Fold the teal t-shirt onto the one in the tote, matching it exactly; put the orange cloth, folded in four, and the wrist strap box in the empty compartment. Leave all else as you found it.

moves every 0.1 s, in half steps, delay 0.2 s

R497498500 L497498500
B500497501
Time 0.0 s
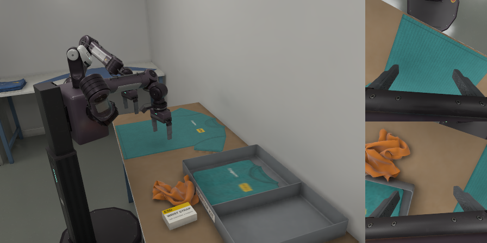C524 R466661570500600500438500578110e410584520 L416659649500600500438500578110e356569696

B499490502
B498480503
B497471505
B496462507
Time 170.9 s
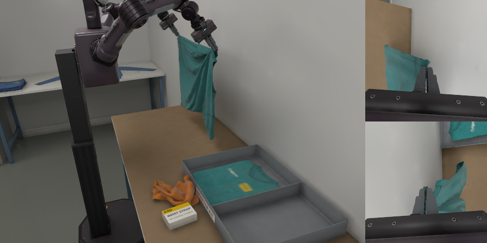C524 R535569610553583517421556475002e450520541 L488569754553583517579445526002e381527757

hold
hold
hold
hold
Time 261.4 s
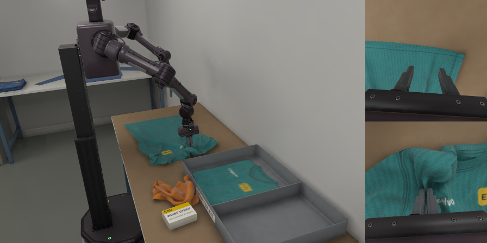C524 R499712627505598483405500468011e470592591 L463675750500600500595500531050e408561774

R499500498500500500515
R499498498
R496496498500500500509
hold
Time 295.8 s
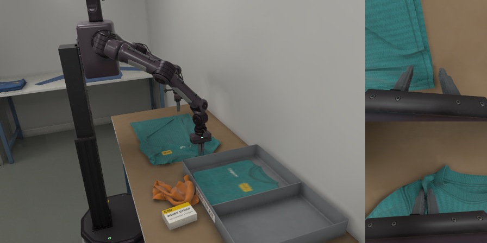C524 R514715612499600499405499469004e471588586 L482703757500600495500505600052e420592753

L496498498498470501500
L496496498499476498500
L496498498499482498500
L496498498500488500500
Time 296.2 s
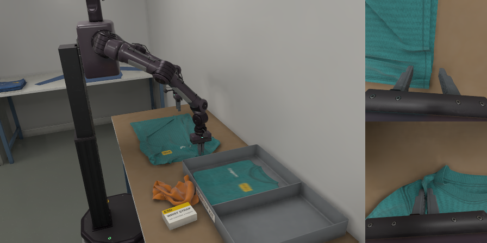C524 R514715612499600499405499469004e471588586 L482702756501600494476506597052e418593754

L498498497500494500500
hold
hold
hold
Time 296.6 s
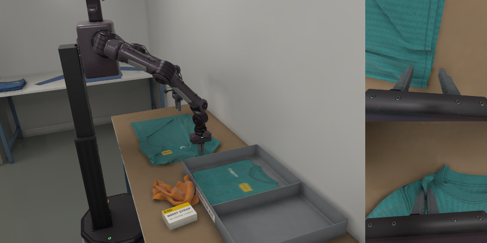C524 R514715612499600499405499469004e471588586 L481703756502600494469506595052e417594755

hold
hold
L499498498
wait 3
L499504498
L499508496
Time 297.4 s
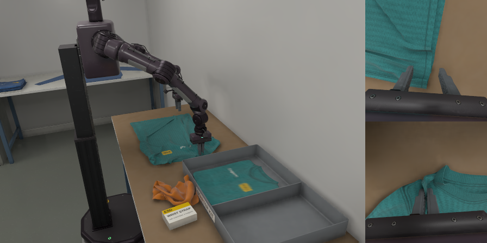C524 R514715612499600499405499469004e471588586 L482703756502600494469506595052e417594755

L499514496
L499518498
L500524497
L501528494500498500503
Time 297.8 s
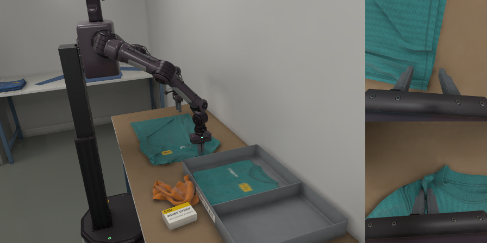C524 R514715612499600499405499469004e471588586 L482705756502600494469506595052e418595753

L501526494
L498520497
L495514496
L496508498e524504456
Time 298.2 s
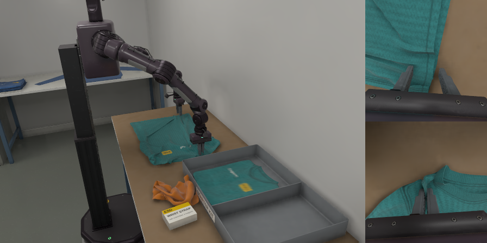C524 R514715612499600499405499469004e471588586 L483712755502600494468506595052e423597744

L498502497e517500469
Le509500485
hold
hold
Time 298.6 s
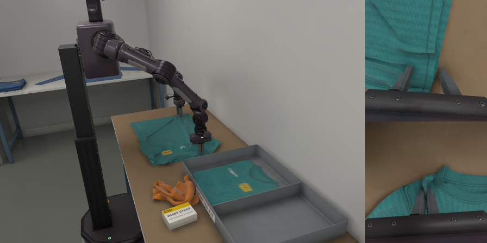C524 R514715612499600499405499469004e471588586 L483714755502600494468506595055e427599737

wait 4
L493496498
L493500498
hold
L495500496
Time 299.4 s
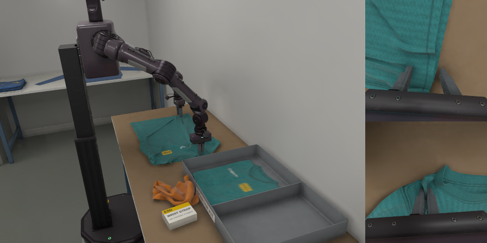C524 R514715612499600499405499469004e471588586 L483714755502600494468506595055e427599737

hold
hold
hold
hold
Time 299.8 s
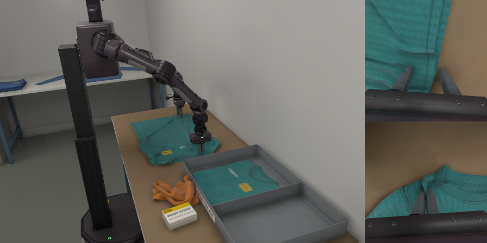C524 R514715612500600500405499468004e471588586 L483715755502600494468506595055e428599733

hold
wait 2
L494500495500500500493
L495500494
L495498491499500498486
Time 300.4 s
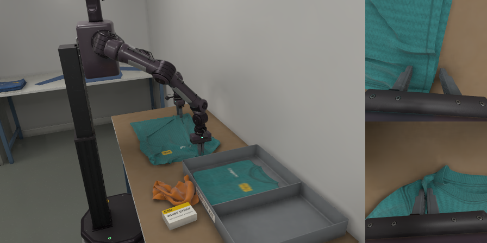C524 R514715612500600499405499469004e471588586 L483715755502600494468506595055e428599733

L496498488
L494498489497500500487
L494498489
L494498492497500500490
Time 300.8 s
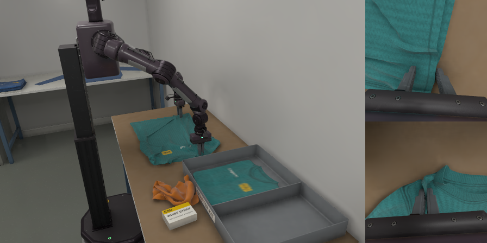C524 R514715612500600499405499469004e471588586 L484715754502600494468506595041e428599733

L494498489497500500490
L492500493499500498495
L494500492496500498500
L494500489496500498490
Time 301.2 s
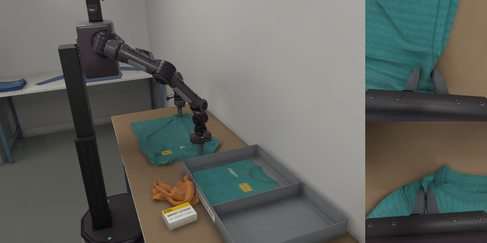C524 R514715612499600500405499469004e471588586 L484715753502600492468508594024e428599732

L495500486494502499500
L495500486494502499492
L495500486494500499500
L493500491494498499500
